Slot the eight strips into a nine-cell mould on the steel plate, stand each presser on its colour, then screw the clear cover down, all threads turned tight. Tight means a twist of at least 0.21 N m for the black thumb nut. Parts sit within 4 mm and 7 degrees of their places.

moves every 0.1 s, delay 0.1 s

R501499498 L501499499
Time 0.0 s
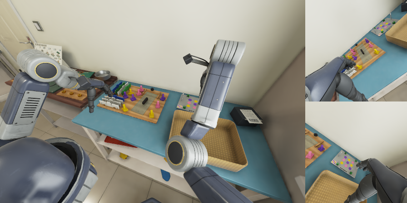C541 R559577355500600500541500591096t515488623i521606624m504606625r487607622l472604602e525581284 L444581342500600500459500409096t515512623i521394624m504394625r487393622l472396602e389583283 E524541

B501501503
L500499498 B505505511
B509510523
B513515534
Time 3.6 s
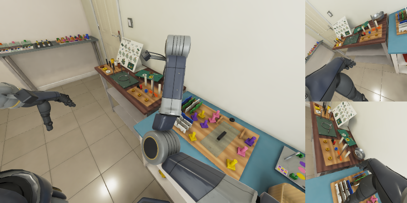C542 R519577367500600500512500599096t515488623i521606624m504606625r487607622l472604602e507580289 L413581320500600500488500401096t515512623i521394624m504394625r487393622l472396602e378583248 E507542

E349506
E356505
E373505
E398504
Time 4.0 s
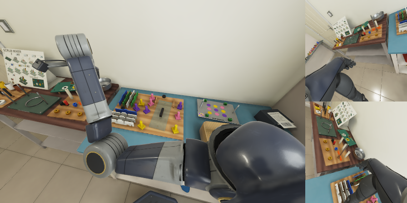C543 R423576345500600500444500583096t515488623i521606624m504606625r487607622l472604602e465580279 L374580240501600500556500417096t515512623i521394624m504394625r487393622l472396602e395582163 E466543

E431503
hold
hold
hold
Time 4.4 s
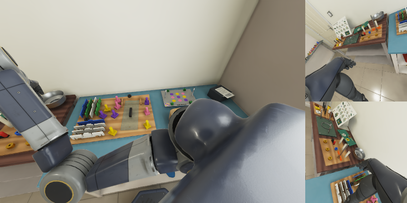C544 R392576317500600500422500563096t515488623i521606624m504606625r487607622l472604602e452580266 L376580203501600500578500437096t515512623i521394624m504394625r487393622l472396602e419582135 E449544

hold
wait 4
Ri501500500r500494501l500499500
Ri502500500m501500500r500467498l502482507
Rm502500500r502439474l505451500
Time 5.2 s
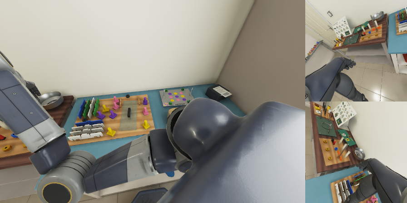C544 R391576316500600500421500562096t515488623i522605624m504606625r487602622l472603603e452580266 L376580201501600500579500438096t515512623i521394624m504394625r487393622l472396602e420582134 E448544

Ri502500500m502500500r502446453l507438474
Rr504472453l505458454
Rr502494474l503487462
Rr500499492l501500483
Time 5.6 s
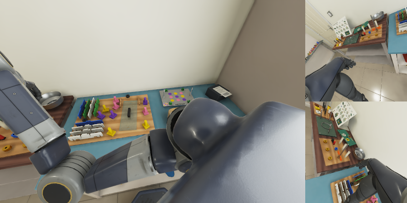C544 R391576316500600500421500562096t515488623i524605624m506606625r490540574l478538571e452580266 L376580201501600500579500438096t515512623i521394624m504394625r487393622l472396602e420582134 E448544

Rr500500494l501500494
Rl500500496
R500497502501499501500l500500498
R498494505502498502500l500500499e499500507
